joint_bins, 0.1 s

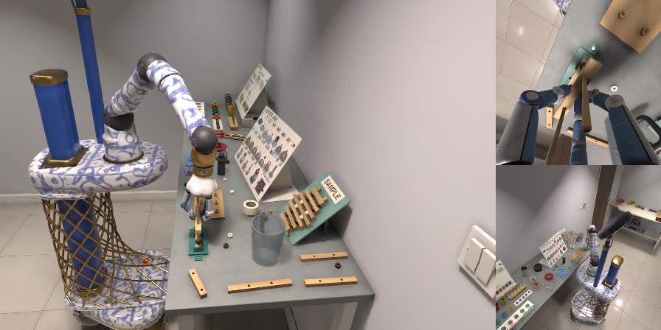R joints 46 42 -11 81 5 59 -58, 376 -437 104, -5 -1 -100, 100 2 -5, 12, tips 0 -22 147, 5 7 144, -8 7 143. Torso joints 573. Base. Camera 384 -1266 701, 14 88 -45, 99 -13 5

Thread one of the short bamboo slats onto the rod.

128 128 128 128 128 128 128 60 128 124 129 134 131 129 123 131 129 128 128 128 128
